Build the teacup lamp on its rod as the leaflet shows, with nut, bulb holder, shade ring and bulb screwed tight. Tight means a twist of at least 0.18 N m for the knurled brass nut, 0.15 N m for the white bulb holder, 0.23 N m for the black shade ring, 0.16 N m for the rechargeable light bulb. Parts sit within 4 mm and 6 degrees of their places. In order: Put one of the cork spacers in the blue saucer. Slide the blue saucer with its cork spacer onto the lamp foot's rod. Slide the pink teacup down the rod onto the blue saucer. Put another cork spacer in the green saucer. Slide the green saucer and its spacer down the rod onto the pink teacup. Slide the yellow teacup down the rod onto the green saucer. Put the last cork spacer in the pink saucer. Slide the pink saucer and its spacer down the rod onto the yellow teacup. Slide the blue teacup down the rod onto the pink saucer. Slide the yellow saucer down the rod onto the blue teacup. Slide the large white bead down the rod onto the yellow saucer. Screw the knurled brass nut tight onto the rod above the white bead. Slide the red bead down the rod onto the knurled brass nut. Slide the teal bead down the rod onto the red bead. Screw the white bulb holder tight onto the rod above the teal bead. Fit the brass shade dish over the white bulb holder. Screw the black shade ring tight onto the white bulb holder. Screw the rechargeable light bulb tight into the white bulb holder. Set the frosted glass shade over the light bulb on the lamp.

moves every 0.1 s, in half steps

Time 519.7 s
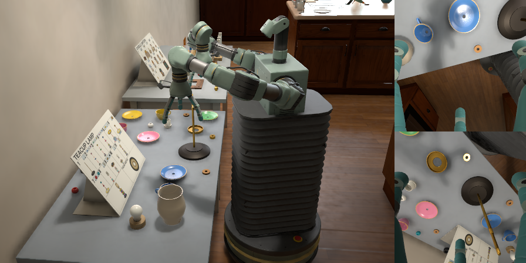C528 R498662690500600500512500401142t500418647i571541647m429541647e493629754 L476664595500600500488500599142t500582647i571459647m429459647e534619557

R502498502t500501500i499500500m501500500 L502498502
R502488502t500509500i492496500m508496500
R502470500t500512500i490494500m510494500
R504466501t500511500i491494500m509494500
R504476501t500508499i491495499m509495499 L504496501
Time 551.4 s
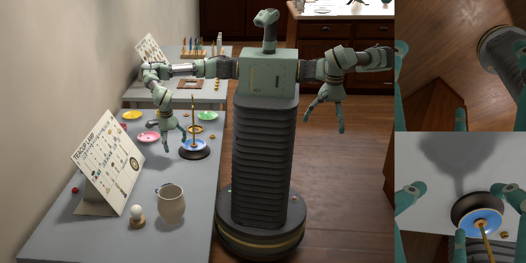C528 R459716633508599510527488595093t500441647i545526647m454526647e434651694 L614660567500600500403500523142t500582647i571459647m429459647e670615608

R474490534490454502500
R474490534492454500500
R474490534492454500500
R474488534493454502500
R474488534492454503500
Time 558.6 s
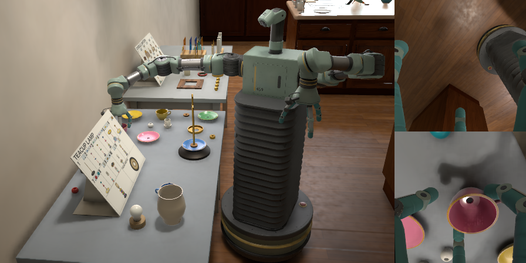C528 R386732701500600500477500597073t500458646i541520647m459520647e446656735 L589660561500600500411500545142t500582647i571459647m429459647e654615588

hold
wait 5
R503484502
R504472500
R508454498
R515442494499504502500
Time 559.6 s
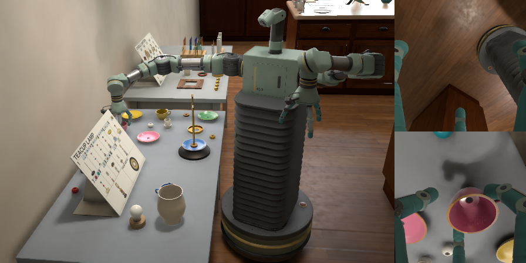C528 R386727701500600500477500597073t500458646i541520647m459520647e446655736 L589660561500600500411500545142t500582647i571459647m429459647e654615588

R534428484500512500500
R554420473500520500500
R575412464500528500500
R589408456500534500500
R595406452500538500500
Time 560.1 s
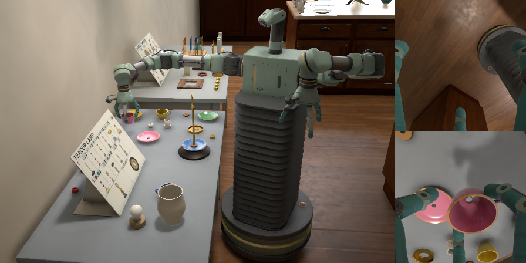C528 R399710694499600500495500600073t500458646i541520647m459520647e449651745 L589660561500600500411500545142t500582647i571459647m429459647e654615588

R598406452500538500500
R599406450500538500500
R599406450501538498500
R599406450501538498500
R599406450501538498500
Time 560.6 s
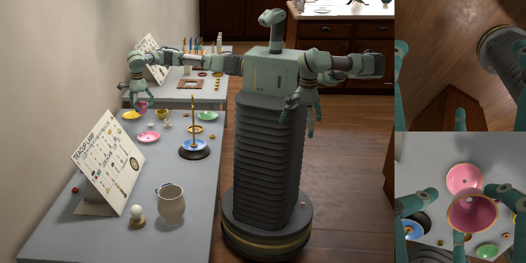C528 R420691684499600500523500597073t500458646i541520647m459520647e449649746 L589660561500600500411500545142t500582647i571459647m429459647e654615588

R598406452498538499500
R599404450498538499500
R598406451501538498500
R599406450501538498500e492448441
R597406449501538498500e496436441
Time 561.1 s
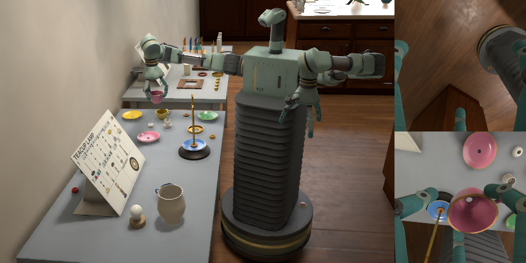C528 R440671673499600500550500587073t500458646i541520647m459520647e448642738 L589660561500600500411500545142t500582647i571459647m429459647e653615588

R599406450500538500500e503424442
R598406451500538500500e509414439
R600406452500538500500e514412437
R600408452501538498500e518414435
R601418451501538498500e523420430
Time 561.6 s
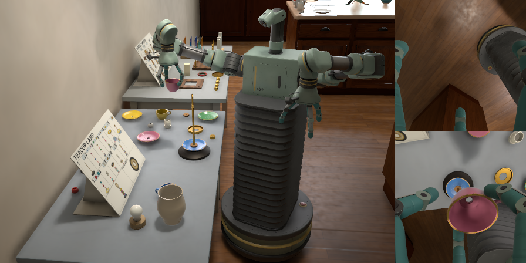C528 R461652662499600500572500570073t500458646i541520647m459520647e449624726 L589660561500600500411500545142t500582647i571459647m429459647e653615588

R598440452501538498500e519440428
R592464453498536499500
R579488461498532499500
R565506470498526499500
R548518479501520498500
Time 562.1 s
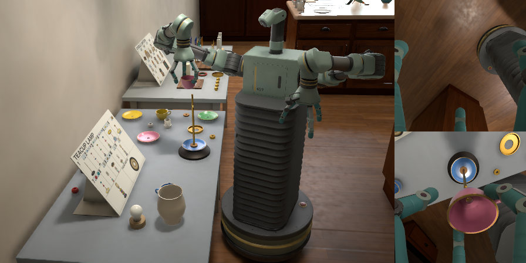C528 R477647653499600500585501552073t500458646i541520647m459520647e452617712 L590661561500600500411500545142t500582647i571459647m429459647e653615588

R534524484501514498500
R520518493
R511508497
hold
hold
hold
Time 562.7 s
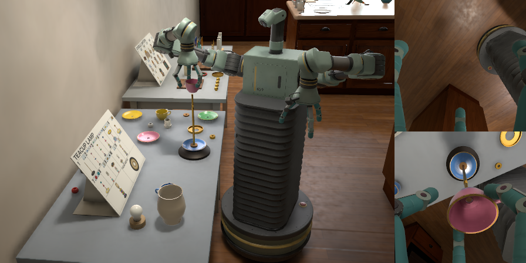C528 R482651651500600501588500547073t500458646i541520647m459520647e452619708 L590660561500600500411500545142t500582647i571459647m429459647e654615588

hold
hold
R499498502
hold
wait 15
R501508503
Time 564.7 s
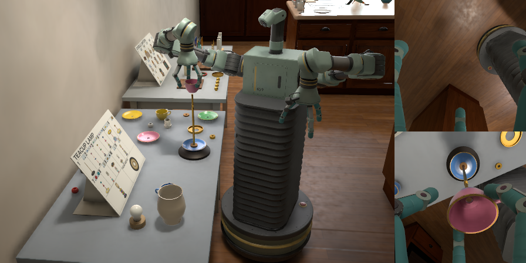C528 R481651651500600501588500547073t500458646i541520647m459520647e452619708 L590660561500600500411500545142t500582647i571459647m429459647e654615588

R501518503
R501524503
R501522503497500501500
R501524503
R501528503
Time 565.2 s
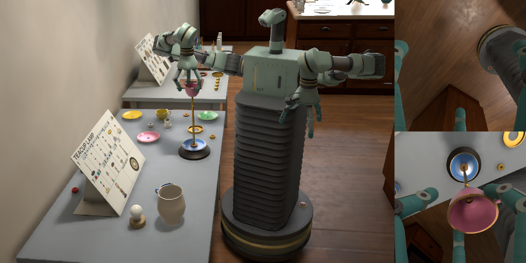C528 R481656651500600500588500547073t500458646i541520647m459520647e450623709 L590660561500600500411500545142t500582647i571459647m429459647e654615588

R502536501500500500500
R502546501
R500556500
R500566500502500497500
R497570501508500486500
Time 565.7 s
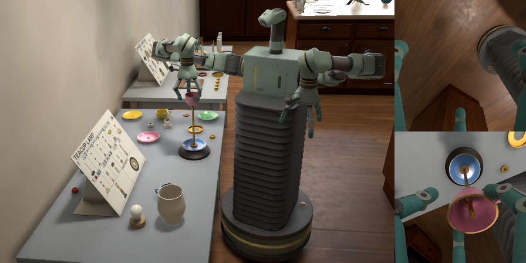C528 R481668651501600501588499547073t500458646i541520647m459520647e448630709 L590660561500600500411500545142t500582647i571459647m429459647e654615588

R497570501512500475500
R496564500517500466500
R497562501520500461500
R498564499522500460500
R498570499520500463500
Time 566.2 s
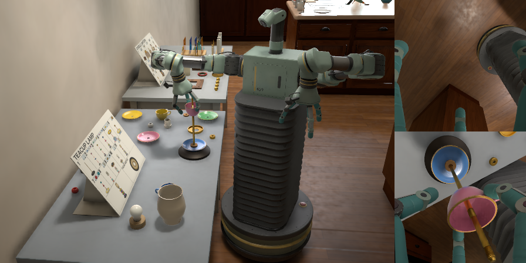C528 R480683651526595514584470545073t500458646i541520647m459520647e446640709 L589660561500600500411500545142t500582647i571459647m429459647e654615588

R500584500514500476500
R502596501505500487500
R503604504
R503606504
R502604501
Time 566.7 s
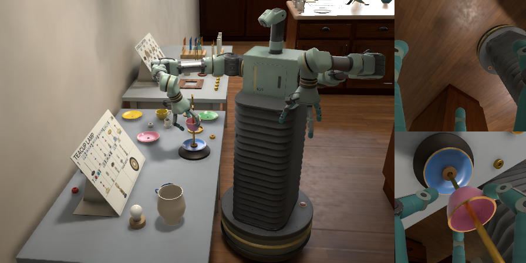C528 R481704651534592518581461543072t500458646i541520647m459520647e445652709 L590660561500600500411500545142t500582647i571459647m429459647e654615588

R502598501
R502584501
R503570502
R503550502
R502534501
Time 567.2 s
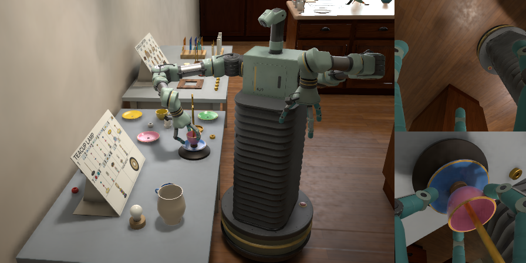C528 R481721651534592518581461543072t500458646i541520647m459520647e446660709 L589660561500600500411500545142t500582647i571459647m429459647e654615588

R502518501
R502510501
hold
R501502503
Rt500497500i495501499m505501499
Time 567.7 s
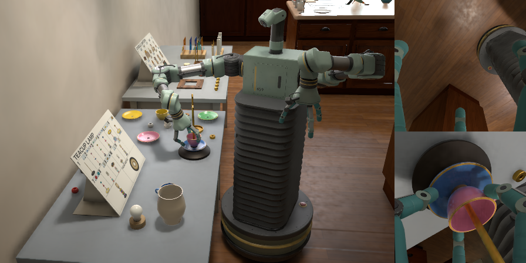C528 R481723651534592518581461543073t500458646i541520647m459520647e446661709 L590660561500600500411500545142t500582647i571459647m429459647e654615588

Rt500491501i502505500m498505500
R502500501t500488501i506507500m494507500
Rt500490500i507506500m494506500
Rm495504500
Rt500498500
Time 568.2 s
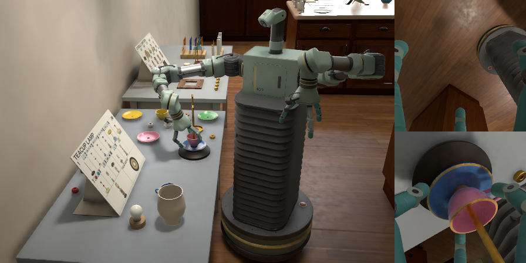C528 R481723651534592518581461543094t500445646i548527646m452528646e446662709 L590660561500600500411500545142t500582647i571459647m429459647e654615588

hold
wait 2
R498474499
R492452498t500505500i496498500m504498500
R473438487499502502500t500512500i489494500m511494500
R450442475500502504500t500512500
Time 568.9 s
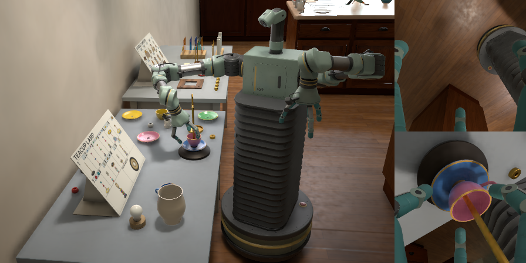C528 R478716650534592517582462543080t500453647i542524646m458525647e445659709 L590660561500600500411500545142t500582647i571459647m429459647e654615588

R423450462498500508500t500511500i489494500m510494500
R401458456497500510500t500502500i497498500m503498500
R388470479493502512500t500511498i486492497m514491497
R384482511494504515500t500504500i496498500m504497500
R389498551493506517500t500511498i488493497m512493497
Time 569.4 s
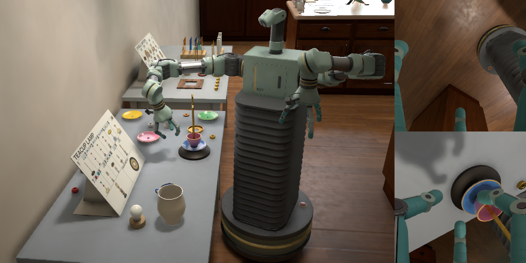C528 R456710645527595514585470543053t500465646i530517645m470517646e445652707 L589661561500600500411500545142t500582647i571459647m429459647e654615588

R395510577495508518500t500498501i503501502m498502502
R395518586494508519500m497502501
R391522581494510519500i505503502
R383522566493510517500
R377522553493510517500
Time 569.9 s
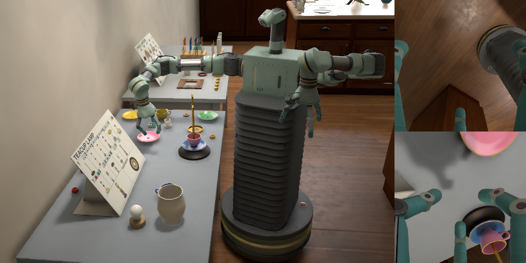C528 R431714661516598508591483538058t500463647i532518647m468519646e445652722 L589660561500600500411500545142t500582647i571459647m429459647e654615588

R372524536493510517500
R372526525494510519500
R379532508495510518500
R388536495494508515500
R406538489495506513500
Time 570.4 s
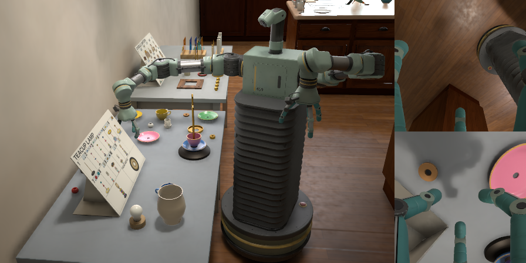C528 R404722664505600503595494532058t500463647i532518647m468519646e445655719 L589660561500600500411500545142t500582647i571459647m429459647e654615588

R423538487494506510500
R441540490497504510500
R456538492496504507500
R475526495
hold
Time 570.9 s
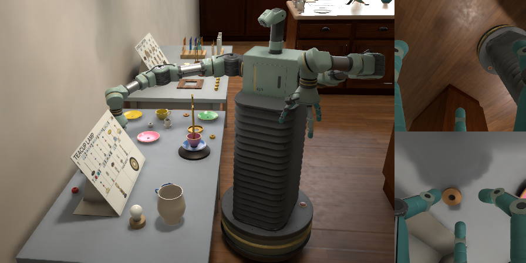C528 R393730662501600500596499529058t500463647i532518647m468519646e446660708 L589660561500600500411500545142t500582647i571459647m429459647e654615588

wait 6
R504496500
hold
hold
R504514500
R504532500
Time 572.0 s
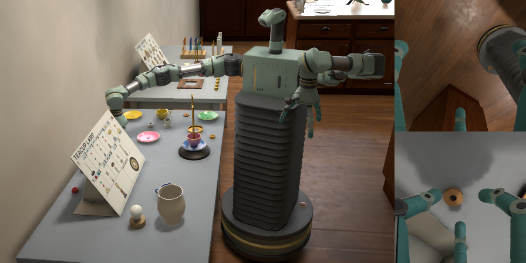C528 R393731662500600500596500529058t500463647i532518647m468519646e446660708 L589660561500600500411500545142t500582647i571459647m429459647e654615588

R504542500
R502538501
R503528499
R503520499t500505500i496498500m503498500
R504510500t500512500i489494500m510494500
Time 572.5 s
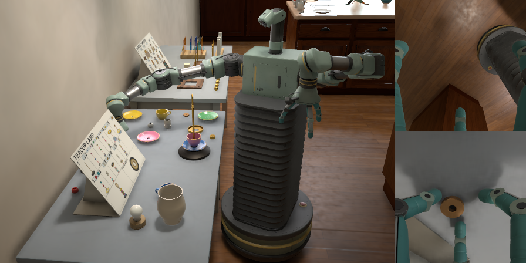C528 R393739661500600500596500529057t500464647i531518647m468518646e447665705 L589660561500600500411500545142t500582647i571459647m429459647e654615588

R503504502t500512500m510494500
Rt500502499i497498499m502499499
Rt500504498i494496497m506497498
Rt500507498i493496497m508495497
Rt500507498
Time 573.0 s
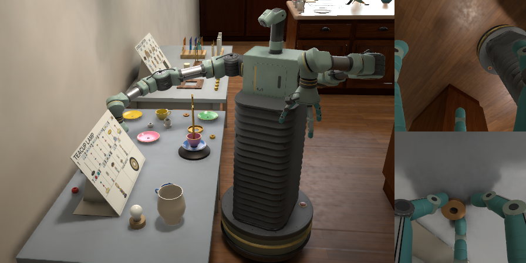C528 R393740661500600500596500529036t500473646i520512645m477515646e447665705 L589660561500600500411500545142t500582647i571459647m429459647e654615588

Ri495497499
Rt500506498i497498499m506493498
Rt500504499i500500501m502494499
Rt500503499i503502501m501495499
R504494505
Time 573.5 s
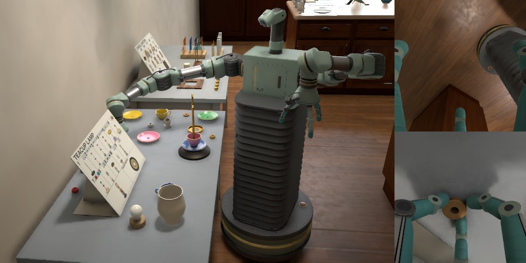C528 R393740661500600500596500529032t500474646i517510644m478515646e447665705 L589660561500600500411500545142t500582647i571459647m429459647e654615588

R505490507t500504499i501501500m502494499
R505488516t500503499i501501500m502495499
R507490524
R506492531
R508496532
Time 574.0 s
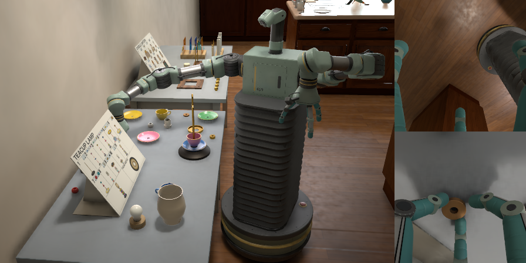C528 R393739665500600500596500529035t500473646i519511645m476514646e446664710 L589660561500600500411500545142t500582647i571459647m429459647e654615588

R506498526
R505502519
R505502512
R503502506
Rt500502499m502498499
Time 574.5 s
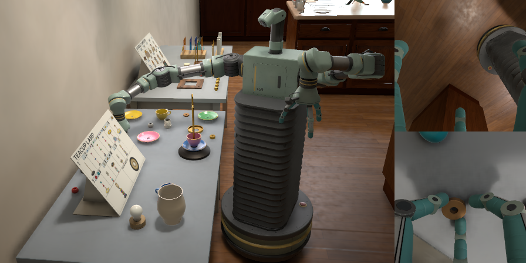C528 R394739669500600500596500529035t500473646i519511645m476514646e446664714 L589660561500600500411500545142t500582647i571459647m429459647e654615588

Rt500501500m501500500
R504498500t500498500i501501500m499501500
Rt500497500i503502500m497501500
Rt500496500i504502500m496502500
Rt500492500i509505501m491504500
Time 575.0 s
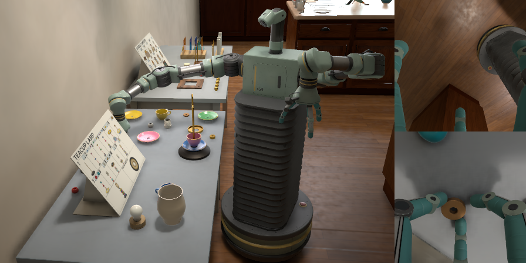C528 R394740669500600500596500529038t500471646i520512645m475515646e446664714 L589660561500600500411500545142t500582647i571459647m429459647e654615588

Rt500490500i510505501m491505500
Rt500491500i508504501m491505500
Rt500493500i505503501m493503501
Rt500499501m495502501
Rt500501500i500500501m500500501
